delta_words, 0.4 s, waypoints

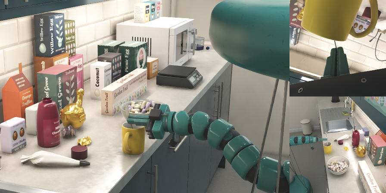R -34 515 1454, -92 9 39, -28 55 -79, 2. Camera 642, 1 29 96, 100 -2 0

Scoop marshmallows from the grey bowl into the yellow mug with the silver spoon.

R right 1 down 8 away 4 tipaway 0 close 1
